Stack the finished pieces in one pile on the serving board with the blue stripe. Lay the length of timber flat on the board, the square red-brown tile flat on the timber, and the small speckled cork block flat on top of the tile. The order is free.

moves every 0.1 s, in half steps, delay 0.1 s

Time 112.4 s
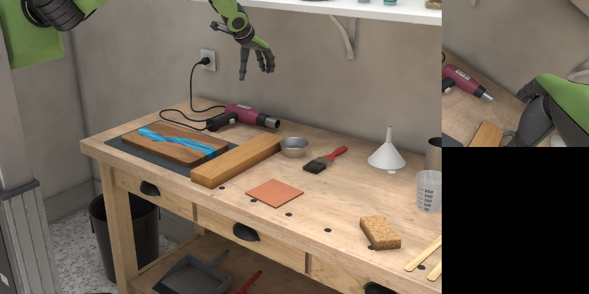C524 R522618650500600500567500574096t515488623i521606624m504606625r487607622e473515596

hold
R497498491503502499500
R492494479509504499500
R489490463516508497500
R483488453520510496500
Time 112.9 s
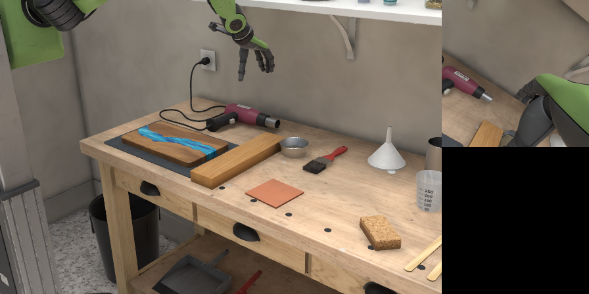C524 R521617647501600504568496573096t515488623i521606624m504606625r487607622e473515591

R482490450525514495500
R481490452527518494500
R483492459529522494500
R486496464528524496500
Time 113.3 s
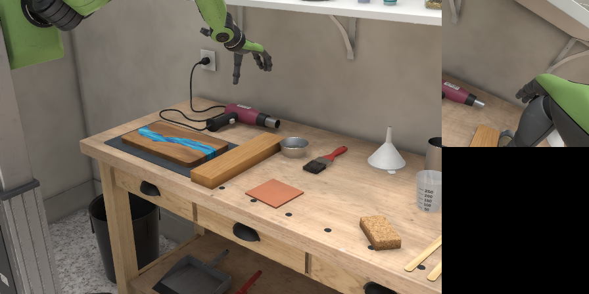C524 R517614636508596526577478559096t515488623i521606624m504606625r487607622e472523561

R487498469526524496500
R488498473526524496500
R490498478526526498500
R491500481524528497500
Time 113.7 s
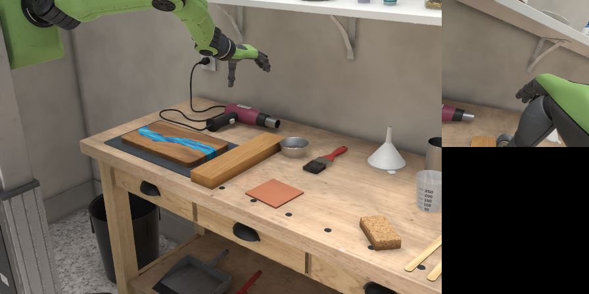C524 R515613631517589542586466538096t515488623i521606624m504606625r487607622e467541541

R493500483521528498500
R493502487521530500500
R493502487521530500500e463614470
R495504490520532502500e456624480
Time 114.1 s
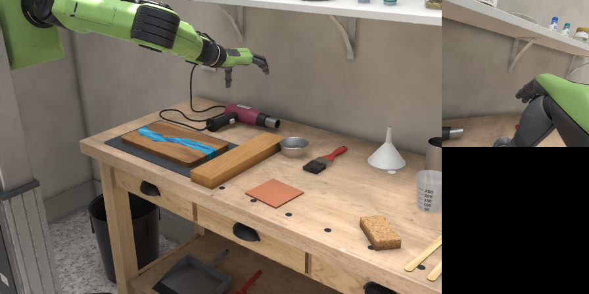C524 R514613628528581551591461512096t515488623i521606624m504606625r487607622e460563532

R496504492518532503500
R497504495515532505500
R498502499514534509500
R497504501512534510500
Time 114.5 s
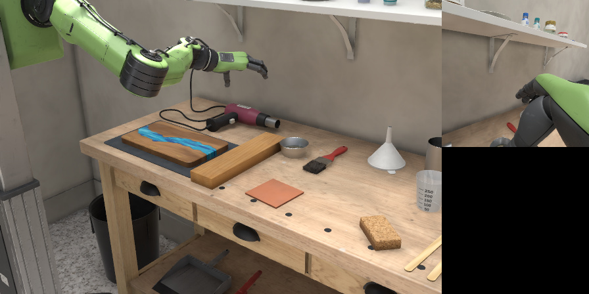C524 R514614626536577553593464488096t515488623i521606624m504606625r487607622e454581532

R499502504508532513500
R499502504508532515500
R499502504505532518500
R499500504502530520500
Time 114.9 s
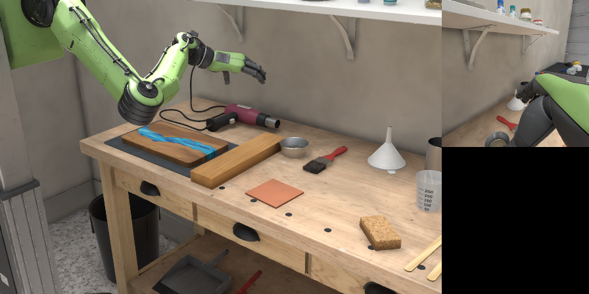C524 R513615627541577548590476463096t515488623i521606624m504606625r487607622e448602543

R498500506501528523500
R496500505499528525500
R496500505497522524500
R496500505497518522500
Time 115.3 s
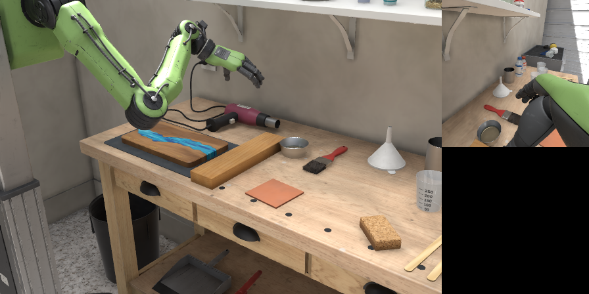C524 R512615628535585539582493444096t515488623i521606624m504606625r487607622e449613564

R497498503497514518500
R497498501498510512500
R498498499498506508500
hold
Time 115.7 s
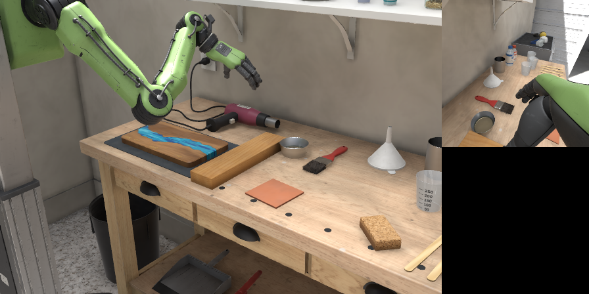C524 R512615629529589536578500437096t515488623i521606624m504606625r487607622e450614572

hold
hold
Rt500499499i500502499
Rt500492497i500509496m500505498r500502499
Rt498485492i500517491m500513492r500510495
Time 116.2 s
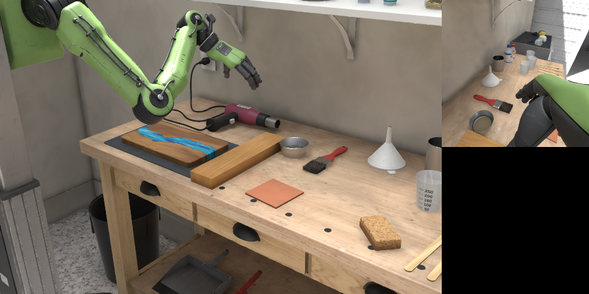C524 R512615628528589535578500437096t515486622i521607624m504608625r487607621e451614572

Rt499480487i500521485m500518487r500514491
Rt500484487i500514488m500517486r500520485
Rt500491492i500510490m500512491r500514489
Rt501496495m500506495r500508493
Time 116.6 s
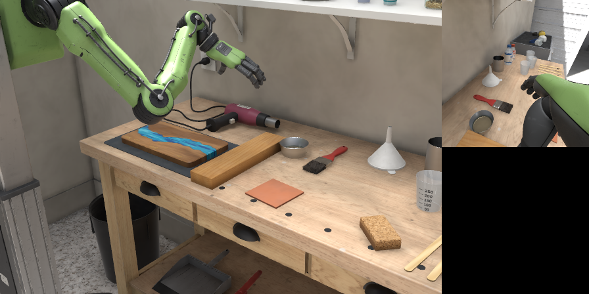C524 R512615628528589535578500437096t514466609i521625611m504626611r487625609e451614572

Ri500503497r500503497
hold
R499504502
R499510502e498512499
R498520499e500522500
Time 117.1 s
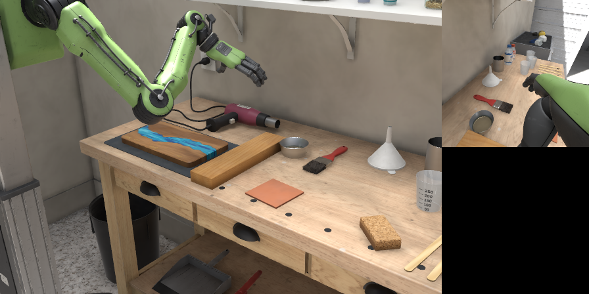C524 R512615628528589535578500437096t515464606i521629607m504630608r487630605e450614572

R500530500e500532500
R499540502e498540499
R499548502e497546497
R499556502e495548494
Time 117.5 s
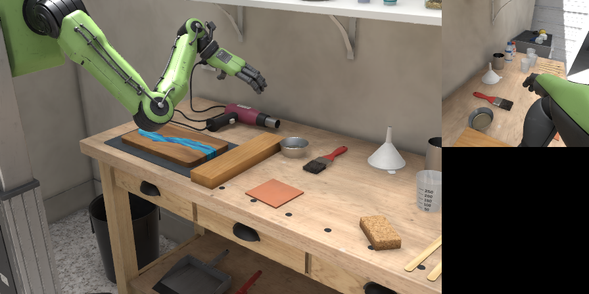C524 R512622628528589535578500437096t515464606i521630607m504630608r487631605e450621572

R500550500e497546497
R499546502e498544499
R499542502e500542500
R499542502e500542500
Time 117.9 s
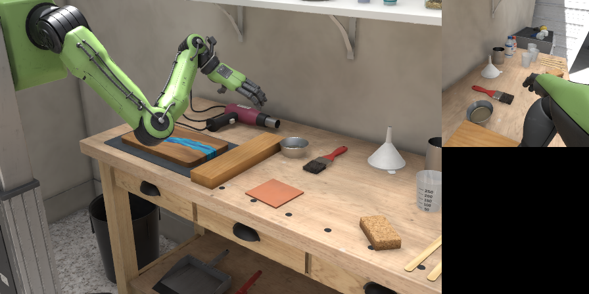C524 R512633628528589535578500437096t515464606i521630607m504630608r487631605e450631571

R500542500e500542500
R500542500e500544500
R499544502e500544500
R499546502e498546499
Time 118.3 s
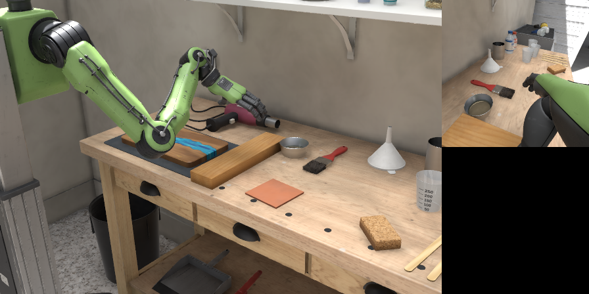C524 R512644628528589535578500437096t515464606i521630607m504630608r487631605e450643572

R499546502e498544499
R500544500e498544499
R499542502e500544500
R499542502e500544500
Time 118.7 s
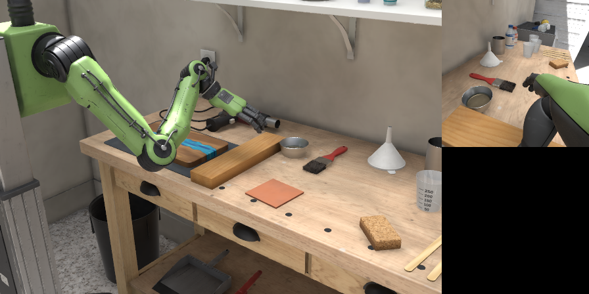C524 R512653628528589535578500437096t515464606i521629607m504630608r487631605e450650571

R497544501e499544497
R498544499e499544497
R500544500e499544497
R499540502e502542501
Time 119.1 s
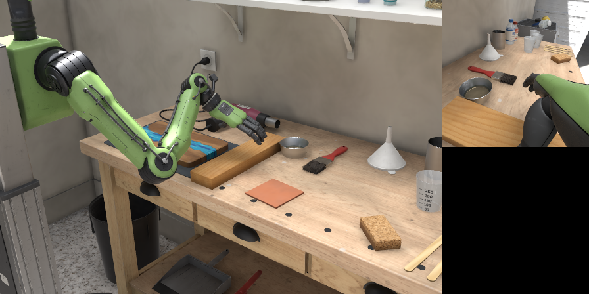C524 R511662628528589535578500437096t515464606i521630607m504630608r487631605e450660571

R499532502e505540504
R499522502e503530503
R500512500
hold
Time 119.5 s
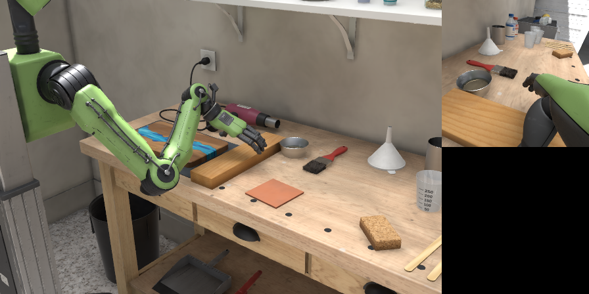C524 R511670629528589535578500437096t515464606i521629607m504630608r487631605e451669572

hold
hold
hold
R500510500498498499500t500504505i500495505m500495505r500495504
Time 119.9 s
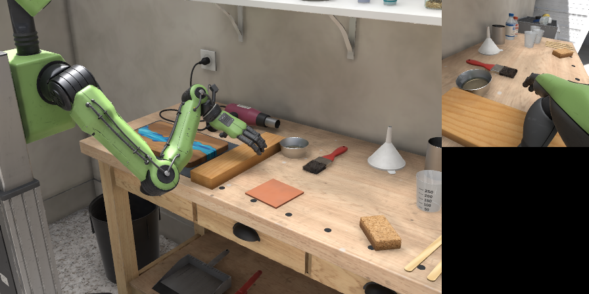C524 R511670628528589535578500437096t515464606i521630607m504630608r487631605e450669572

R500520500497496501500t500511509i500489509m500489509r500489509
R500530500495494503500t500508506i500496502m500498500r500495505
R501534503494494505500t500500499i500498502m500498502
R500536500494494505500t500499500i500497503m500497503r500497502
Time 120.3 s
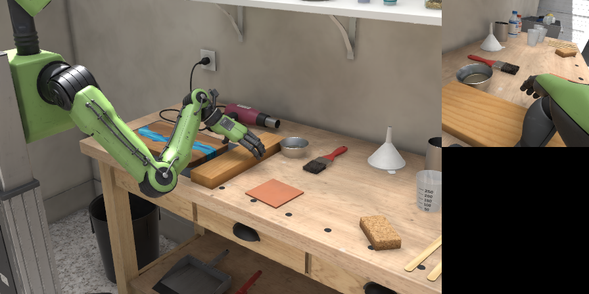C524 R512676628525591533580500440096t515471613i521623612m504625612r487624611e448670571

R500534500495494503500t500504503i500496504m500492507r500494504
R501526498497496503500t500508506i500494504m500495504
R499518497497498501500t500507505i500497501m500499500r500496503
R498510499t500507503i500492504m500497501
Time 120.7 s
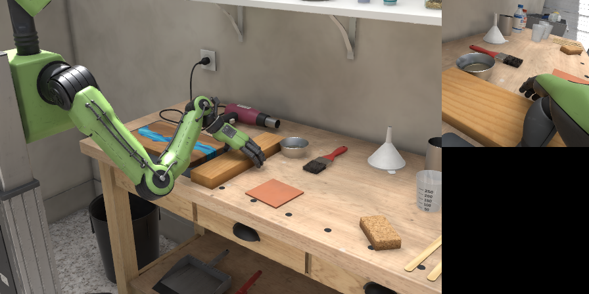C524 R511682628522592532582500443096t515477617i521617617m504618618r487618615e446671570

Rt500497498i500498502m500498502
R499500502500500500500t500499499i500500501m500498502
Rt500507503i500497501m500498501r500495503
Rt499500500i500496502m500496502r500497502
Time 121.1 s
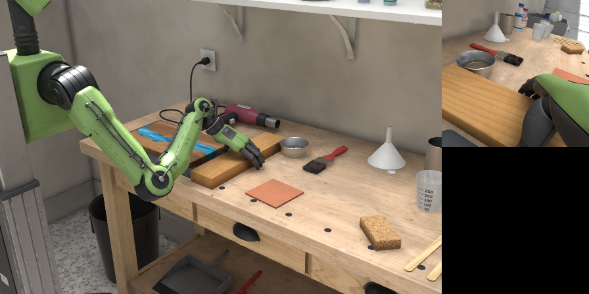C524 R511682628522592532582500443096t515479618i521614619m504616620r487615617e446672570

Rt500503502i500496503m500495503r500495503
Rm500496503r500495503
Ri500496503m500496503r500494503
Rt500504502i500493503m500495503r500494503
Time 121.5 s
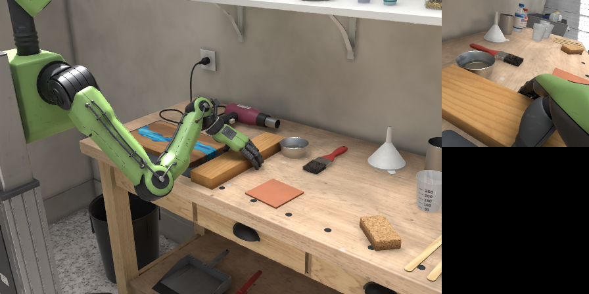C524 R511682628522592532582500443096t515482620i521610622m504611623r488611620e446672570

Rt500505503m500494502r500493502
Ri500495502m500494501r500493501
Rt500505502m500495500
Rt500502500i500502499m500495500r499497501
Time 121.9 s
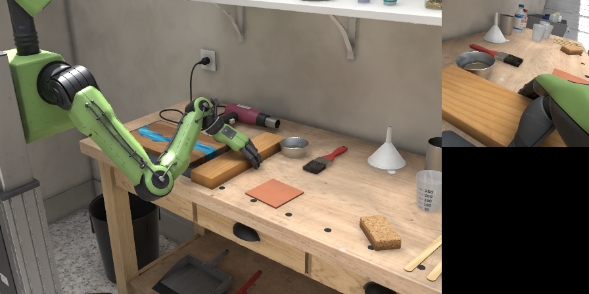C524 R511682628522592532582500443096t515485622i521606624m504603625r488606621e446671569

Rt500501500m500495500r499493501
Rm500495500r499493501
Rm500495500
R499504504m500495500r499493501
Rm500495500r499493501
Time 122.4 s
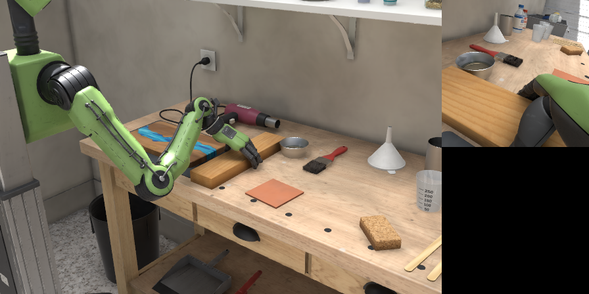C524 R511681628522592531582500443096t515485622i521605625m504596625r488603621e446671569

Rm500495500
Rm500499500r499493501
Rt500518504i500491503m500496500
Rt500535505i500481504m500491500
Rt501547502i499475504m500486499
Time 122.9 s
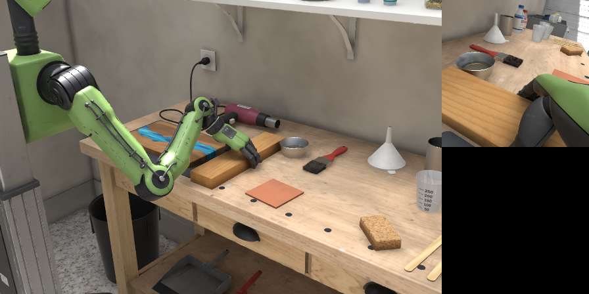C524 R511681628522592531582499443095t516488622i521602625m504593625r488598621e447671569

Ri499475504m500486499
hold
Rm500485498r500497500
Ri499476503
hold
R498496506
R496484507
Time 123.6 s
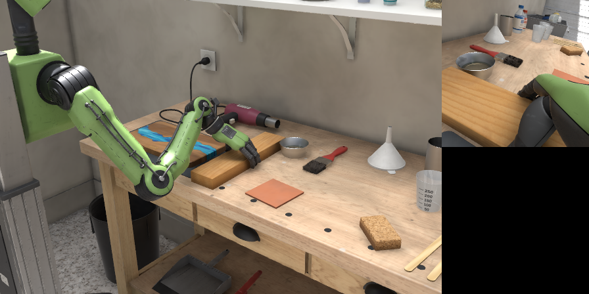C524 R511681628522592531582500443087t515494623i521599626m504593625r488594621e447671570

R495468509t501538501m500483498
R490456512
R488452513
R488456511
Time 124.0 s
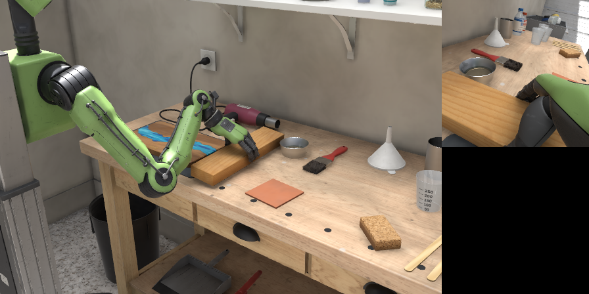C524 R510674630522592532582500443085t515495624i520597627m503593625r488594622e449670574

R491462508
R492472504
R495484503
Rm502482498
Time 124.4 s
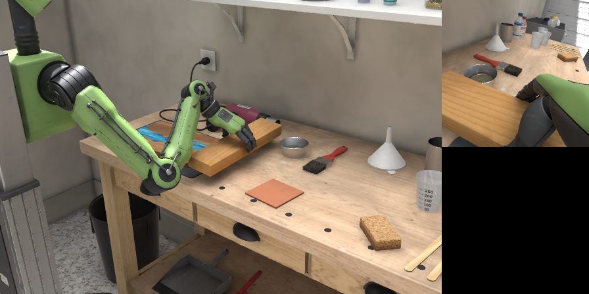C524 R509668631522592532582500443085t515495624i520597627m503593625r488594622e451669576

hold
hold
hold
hold
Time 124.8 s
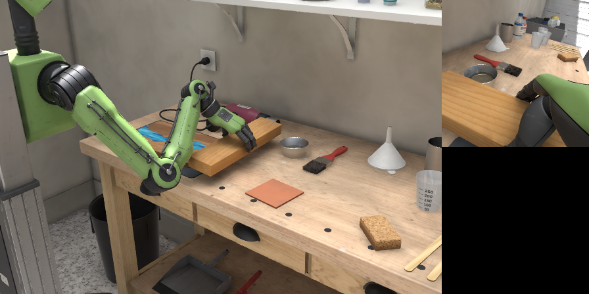C524 R509668631522592532582500443085t515495624i521597627m504593626r488594622e451669576

R496494501
hold
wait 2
R496486505499494497500
R493476510497488495500
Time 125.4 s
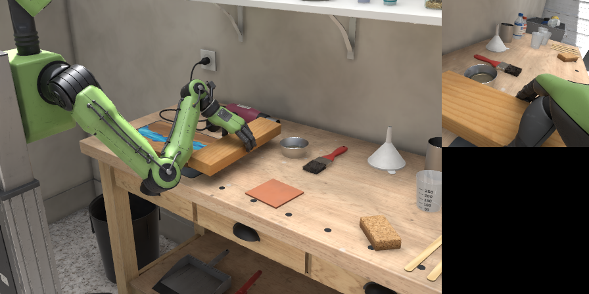C524 R508668631522592532583500445085t515495624i521597627m504593626r488594622e451669577

R485478522499484496500
R475490532499480497500t502535500i499480502r499499500
R469496538499474497500
R464494541499470496500
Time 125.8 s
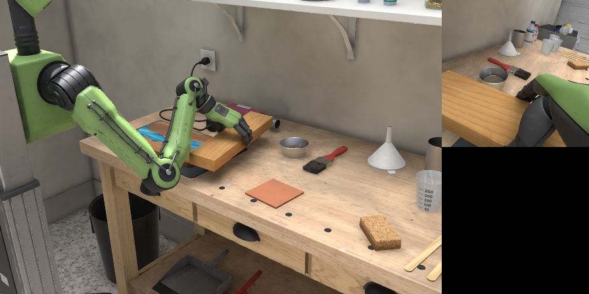C524 R505665636520592534590497456085t515495624i521597627m504593626r487594621e450670579

R463488543502470492500
R462482547505470491500
R460482548505470491500
R458488546505470491500
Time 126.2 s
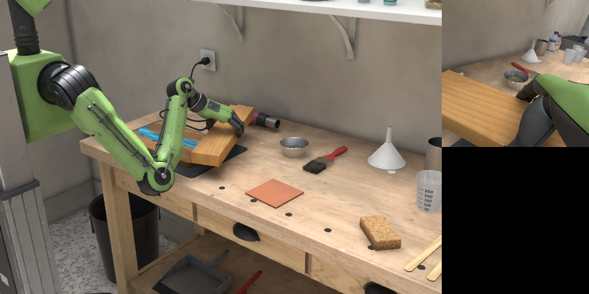C524 R496663647517590540597491479085t515495624i521597627m504593626r487594621e444675584

R455492543503470490500
R450496539500470492500
R442498538500470494500
R436500538499468496500
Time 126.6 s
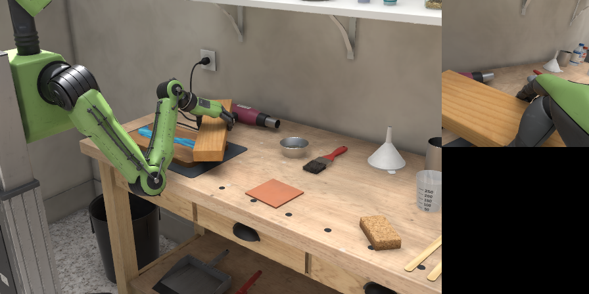C524 R487662655514589544599486499085t515495624i521597627m504593626r487594621e438679588

R430506535494470500500
R430512530491472503500
R433518521491474508500
R438520512491480510500
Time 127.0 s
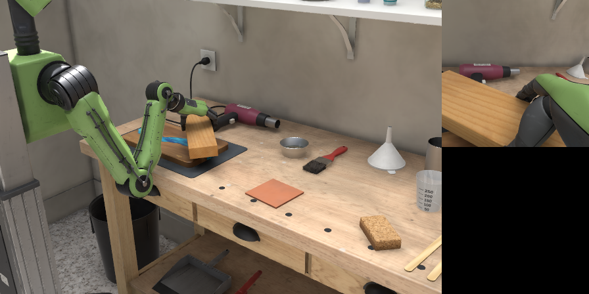C524 R471666662502591541597487523085t515495624i521597627m504593626r487594621e424684597

R451522508493486508500
R466522508496490507500t502535501i499482502m500482498r501499501
R482522505498494506500
R492522504t501526502i499486502m500486499
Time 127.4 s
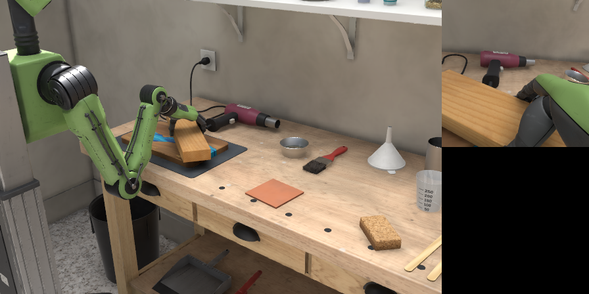C524 R463671663494592538595493531085t515495624i520597627m503593626r487593622e416687599

R497514501t500509501i500495501m501495500r500500499
Rt500499500i500501500m501501500r499501499
Rt500498500i500502500m501502500r499503499
Rt500498500i500502500m500503500r499504500
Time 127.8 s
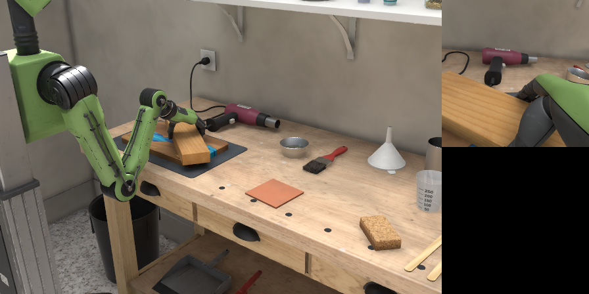C524 R463673663494592538595493531091t515492624i521600626m504595626r487595621e415687598

Rt500498500i500502499m500504500r500505500
Rt500491497i500513493m500515497r501513498
Rt500486493i500518489m500517495r501517496
Rt500489494i500513493
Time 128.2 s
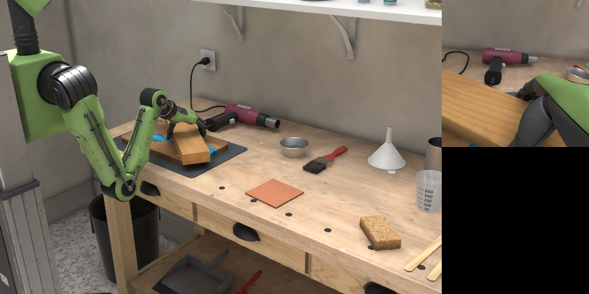C524 R463673663494592538595494531096t515486622i521608622m504605624r487605620e415687598

Rt500496497i500503499
Rt500501500r500502499
Ri500497502
hold
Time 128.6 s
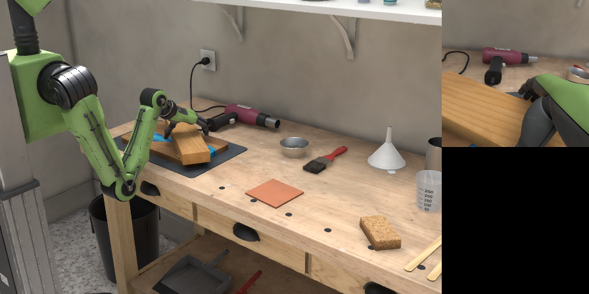C524 R463673663494592538595494531096t515479618i521615619m504614621r487615617e415687598

hold
hold
hold
R501484498502502501500t500498499i500503498m500503498r500502498
R503466497506506500500
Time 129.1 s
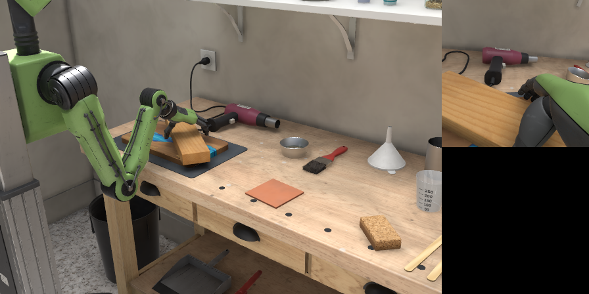C524 R463673663493592538595494531096t515480618i521614619m504614621r487615617e415687598

R509460499513512498500t500498499i500502499
R515460500520514496500
R530454503524516491500
R549452505526516485500
